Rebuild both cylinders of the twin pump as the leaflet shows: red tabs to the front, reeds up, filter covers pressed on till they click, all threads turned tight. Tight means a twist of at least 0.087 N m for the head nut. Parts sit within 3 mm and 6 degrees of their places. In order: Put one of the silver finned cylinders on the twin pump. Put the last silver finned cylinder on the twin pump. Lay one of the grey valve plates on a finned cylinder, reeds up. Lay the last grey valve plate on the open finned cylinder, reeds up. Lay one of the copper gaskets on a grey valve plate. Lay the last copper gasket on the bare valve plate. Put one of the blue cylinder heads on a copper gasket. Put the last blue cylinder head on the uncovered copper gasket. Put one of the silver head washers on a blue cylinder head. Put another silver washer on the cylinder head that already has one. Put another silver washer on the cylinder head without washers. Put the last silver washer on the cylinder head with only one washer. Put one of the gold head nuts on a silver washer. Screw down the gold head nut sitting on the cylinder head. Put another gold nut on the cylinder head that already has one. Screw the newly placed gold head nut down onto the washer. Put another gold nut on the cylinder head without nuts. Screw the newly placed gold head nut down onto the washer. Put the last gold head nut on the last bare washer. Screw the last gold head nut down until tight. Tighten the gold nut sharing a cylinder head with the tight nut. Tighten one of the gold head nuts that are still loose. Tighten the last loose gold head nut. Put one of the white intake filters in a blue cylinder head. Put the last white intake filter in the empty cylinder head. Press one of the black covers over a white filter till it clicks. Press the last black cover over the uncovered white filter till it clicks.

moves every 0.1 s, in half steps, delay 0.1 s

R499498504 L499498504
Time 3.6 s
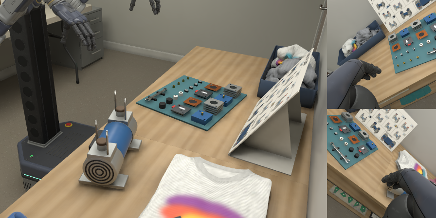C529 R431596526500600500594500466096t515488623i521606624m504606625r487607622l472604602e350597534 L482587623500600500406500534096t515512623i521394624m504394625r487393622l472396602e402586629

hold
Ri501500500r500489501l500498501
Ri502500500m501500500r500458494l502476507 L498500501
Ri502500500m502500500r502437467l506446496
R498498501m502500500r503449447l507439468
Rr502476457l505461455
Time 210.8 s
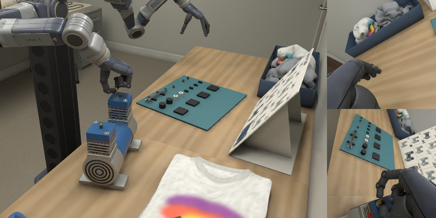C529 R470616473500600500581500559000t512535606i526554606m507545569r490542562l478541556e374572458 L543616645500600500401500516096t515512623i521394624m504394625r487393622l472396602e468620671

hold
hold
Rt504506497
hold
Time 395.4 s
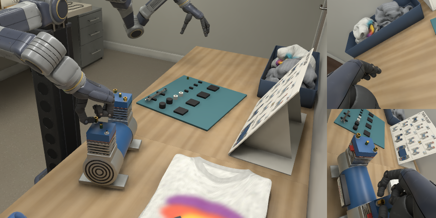C529 R463615430500600500581500559002t509534606i527558608m507544570r490540563l478539556e382571455 L543616645500600500401500516096t515512623i521394624m504394625r487393622l472396602e467619671

Rt504507499i497493498
Rt506508498i496492497
Rt505505499i496495498
Rt505504498
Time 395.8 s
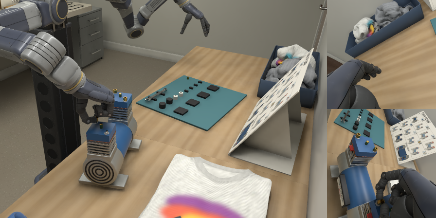C529 R463615430500600500581500559000t510538606i526553608m507544570r490540563l478539556e382571455 L543616645500600500401500516096t515512623i521394624m504394625r487393622l472396602e467619671

Rt506504498
Rt506504497i496496497
Rt506505497
Rt506505497i496496497
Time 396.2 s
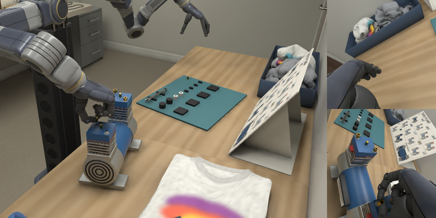C529 R463615430500600500581500559000t514536606i522555609m507544570r490540563l478539556e382571455 L543616645500600500401500516096t515512623i521394624m504394625r487393622l472396602e467619671

Rt506506497
hold
Rt504506497
Rt502499500i499501500
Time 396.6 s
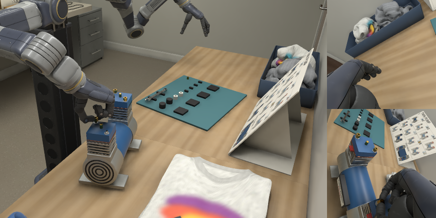C529 R463615430500600500581500559000t518535606i519556608m507544570r490540563l478539556e382571455 L543616645500600500401500516096t515512623i521394624m504394625r487393622l472396602e467619671

Rt502498500i499504500
Rt501497500i499505500
Rt498498500i502503500
Rt493500500i506500500
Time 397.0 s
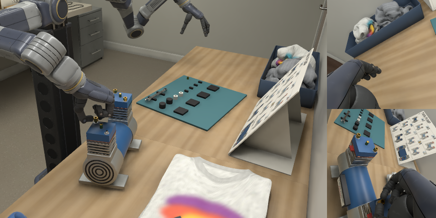C529 R463615430500600500581500559005t519532606i518560608m507544571r490540563l478539556e382571455 L543616645500600500401500516096t515512623i521394624m504394625r487393622l472396602e467619671

Rt490502500i510497500
Rt491503500
Rt496504499i503495499
Rt502506499i498494498
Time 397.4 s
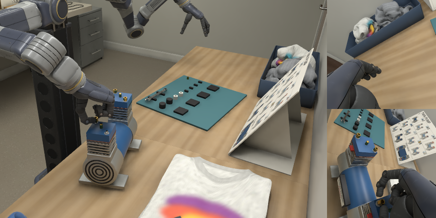C529 R463615430500600500581500559000t508535606i528557608m507544570r490540563l478539556e382571455 L543616645500600500401500516096t515512623i521394624m504394625r487393622l472396602e467619671

Rt505507498i495492497
Rt506505499
hold
Ri497496498
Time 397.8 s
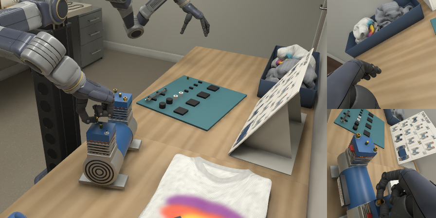C529 R463615430500600500581500559000t511537606i525554608m507544571r490540563l478539556e382571455 L543616645500600500401500516096t515512623i521394624m504394625r487393622l472396602e467619671

Rt505504497i496496497
Rt506504497
Rt506505497i496496497
Rt506505497
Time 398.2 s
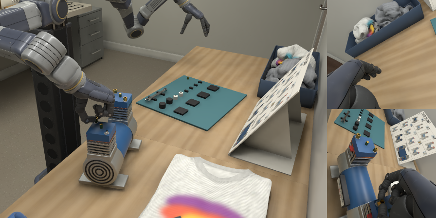C529 R463615430500600500581500559000t515536606i522555608m507544571r490540563l478539556e382571455 L543616645500600500401500516096t515512623i521394624m504394625r487393622l472396602e467619671

Rt506506497
hold
Rt502500500i499500500
Rt502499499i499503500
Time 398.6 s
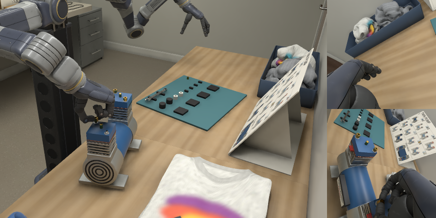C529 R463615430500600500581500559000t518535606i519556608m507544570r490540563l478539556e382571455 L543616645500600500401500516096t515512623i521394624m504394625r487393622l472396602e467619671

Rt502497499i499505500
Rt499498499
Rt494499500i504502500
Rt490501501i508498500
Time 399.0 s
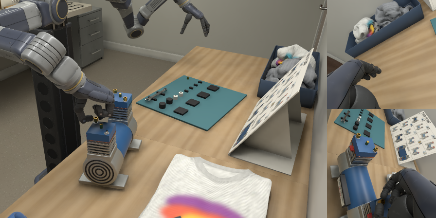C529 R463615430500600500581500559005t516533605i521561608m507544570r490540563l478539556e382571455 L543616645500600500401500516096t515512623i521394624m504394625r487393622l472396602e467619671

Rt490502501i509496500
Rt494503500i505495499
Rt500505499i500494499
Rt504507498i496493498
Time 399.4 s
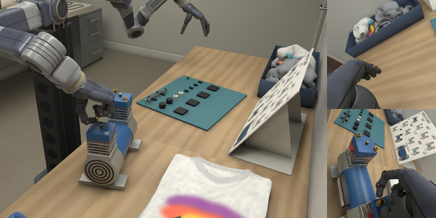C529 R463615430500600500581500559000t509536606i527555608m507544571r490540563l478539556e382571455 L543616645500600500401500516096t515512623i521394624m504394625r487393622l472396602e467619671

Rt505507498i495493498
Rt505505499i497496498
hold
Rt506504498i497496497
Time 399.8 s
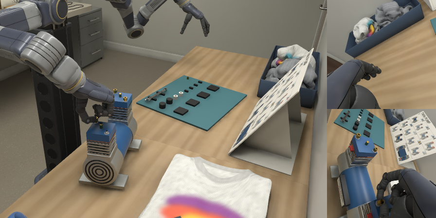C529 R463615430500600500581500559000t511537607i525554609m507544571r490540563l478539556e382571455 L543616645500600500401500516096t515512623i521394624m504394625r487393622l472396602e467619671

Rt506504497
Rt507505497i496496497
Rt506505497
Rt505505497i497495497
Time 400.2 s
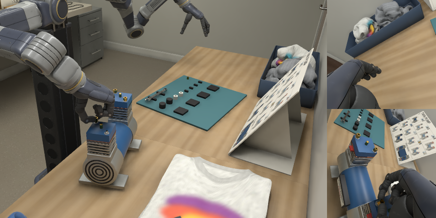C529 R463615430500600500581500559000t516536606i521556609m507544571r490540563l478539556e382571455 L543616645500600500401500516096t515512623i521394624m504394625r487393622l472396602e467619671

Rt505506497
hold
Rt502499499i499502499
Rt502498499i499505500
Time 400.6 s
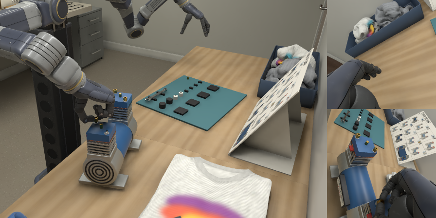C529 R463615430500600500581500559000t519535606i518556608m507544571r490540563l478539556e382571455 L543616645500600500401500516096t515512623i521394624m504394625r487393622l472396602e467619671

Rt501497500
Rt497498500i503503500
Rt491500500i507499499
Rt489502500i510497500
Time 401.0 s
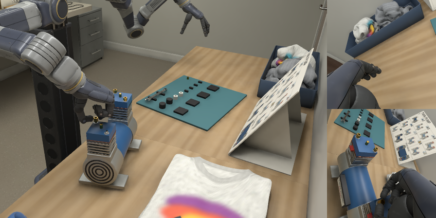C529 R463615430500600500581500559005t516533606i521560608m507544571r490540563l478539556e382571455 L543616645500600500401500516096t515512623i521394624m504394625r487393622l472396602e467619671

Rt491503500i506496500
Rt498504500i502495500
Rt503506499i497493498
Rt505507498i495492497
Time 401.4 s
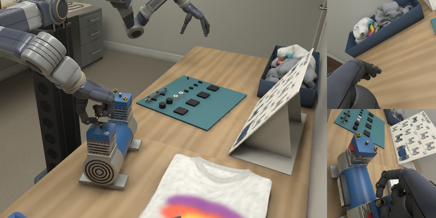C529 R463615430500600500581500559000t510537606i526553608m507544571r490540563l478539556e382571455 L543616645500600500401500516096t515512623i521394624m504394625r487393622l472396602e467619671

Rt505505499
Rt505504498i497496498
Rt506504498
Ri497496497
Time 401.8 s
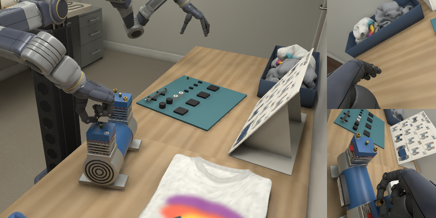C529 R463615430500600500581500559000t512536606i524554609m507544571r490540563l478539556e382571455 L543616645500600500401500516096t515512623i521394624m504394625r487393622l472396602e467619671

Rt506505497i497496497
Rt506505497i496496497
Rt506505497
hold
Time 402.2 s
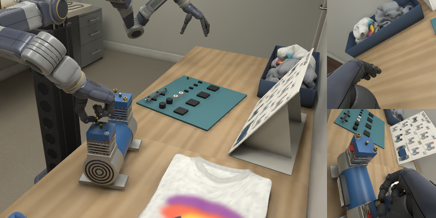C529 R463615430500600500581500559000t516535606i520556609m507544571r490540563l478539556e382571455 L543616645500600500401500516096t515512623i521394624m504394625r487393622l472396602e467619671

Rt505506497
Rt502499500i499501500
Rt502498499i499504499
Rt501497499i499505499
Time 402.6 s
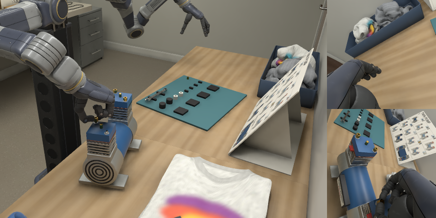C529 R463615430500600500581500559002t519534606i519557609m507544571r490540563l478539556e382571455 L543616645500600500401500516096t515512623i521394624m504394625r487393622l472396602e467619671

Rt498498500i501503500
Rt493500500i505501500
Rt490501500i509498500
Rt490502500i508496500
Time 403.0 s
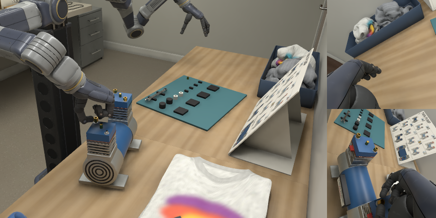C529 R463615430500600500581500559004t513533606i523560608m507544571r490540563l478539556e382571455 L543616645500600500401500516096t515512623i521394624m504394625r487393622l472396602e467619671

Rt495503500i504495500
Rt501505500i499494499
Rt505508499i496492498
Rt506506499i495494498
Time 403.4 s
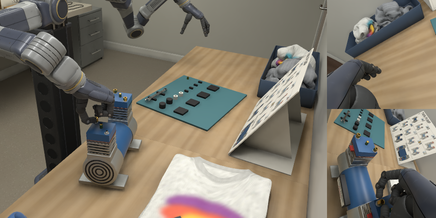C529 R463615430500600500581500559000t510537606i526553607m507544571r490540563l478539556e382571455 L543616645500600500401500516096t515512623i521394624m504394625r487393622l472396602e467619671

hold
Rt506504498
hold
Rt506505497i497496497
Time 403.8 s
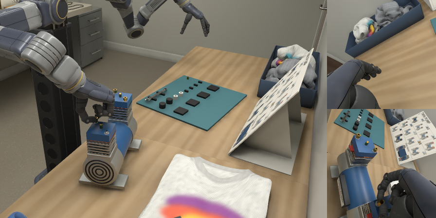C529 R463615430500600500581500559000t513536607i524554609m507544571r490540563l478539556e382571455 L543616645500600500401500516096t515512623i521394624m504394625r487393622l472396602e467619671

Rt506505497
Rt506505496i497496496
Rt506505497i498495497
Rt505506497
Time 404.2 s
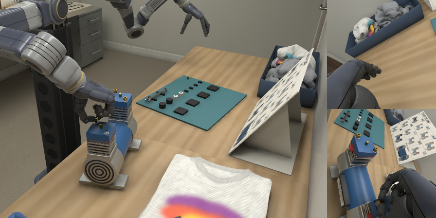C529 R463615430500600500581500559000t518535606i520556609m507544571r490540563l478539556e382571455 L543616645500600500401500516096t515512623i521394624m504394625r487393622l472396602e467619671

Rt502500500i498500500
Rt502499500i499503500
Rt502497499i499505499
Rt500498499
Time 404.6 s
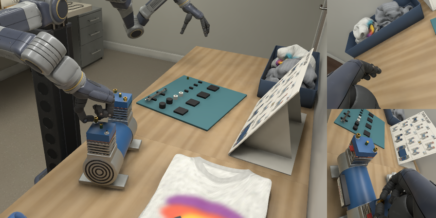C529 R463615430500600500581500559003t520534606i518559608m507544571r490540563l478539556e382571455 L543616645500600500401500516096t515512623i521394624m504394625r487393622l472396602e467619671

Rt495499500i504502500
Rt491501500i508499500
Rt489502500i509496500
Rt493503500
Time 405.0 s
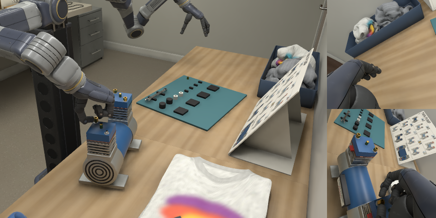C529 R463615430500600500581500559003t511534605i526559608m507544571r490540563l478539556e382571455 L543616645500600500401500516096t515512623i521394624m504394625r487393622l472396602e467619671

Rt499504500i501494499
Rt504506499i497493498
Rt505507498i495492497
Rt505505499i496495499
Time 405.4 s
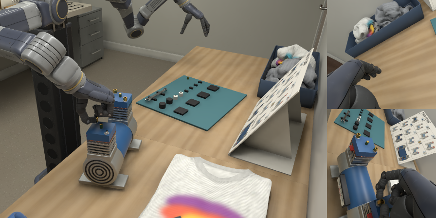C529 R463615430500600500581500559000t510537606i526553607m507544571r490540563l478539556e382571455 L543616645500600500401500516096t515512623i521394624m504394625r487393622l472396602e467619671

Ri497496498
Rt506504498i497496498
Ri497496497
Rt506505497i496496497
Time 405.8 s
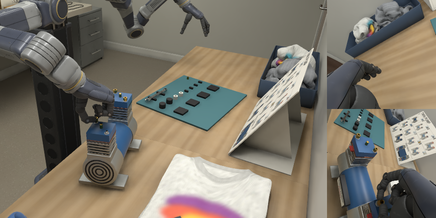C529 R463615430500600500581500559000t513536607i524554609m507544571r490540563l478539556e382571455 L543616645500600500401500516096t515512623i521394624m504394625r487393622l472396602e467619671

Rt506505497
Ri497495497
Rt505506497
hold
